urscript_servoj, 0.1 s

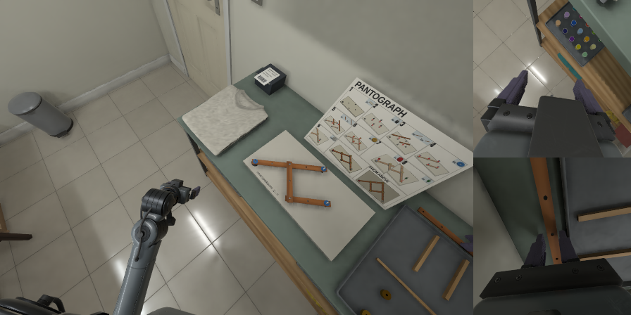R joints 76 55 -138 17 -52 51 22, 401 -777 32, 0 0 -100, -80 60 0, 29. L joints -27 -1 3 132 -3 -78 -1, 369 260 16, 47 2 -88, 1 -100 -2, 94. Torso joints 427. Base. Camera 220 14 718, 42 10 -90, 23 -97 0
servoj([1.3221, 0.9515, -2.4159, 0.2927, -0.9070, 0.8947, 0.3854]) # right
rq_move(176) # right
servoj([-0.4672, -0.0256, 0.0531, 2.3115, -0.0456, -1.3536, -0.0103]) # left
rq_move(0) # left
set_torso([0.427])
set_base([0.000, 0.000, 0.0000])

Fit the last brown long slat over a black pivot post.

servoj([1.3231, 0.9503, -2.4217, 0.2910, -0.9053, 0.8994, 0.3875]) # right
rq_move(171) # right
set_base([0.000, 0.000, -0.0003])
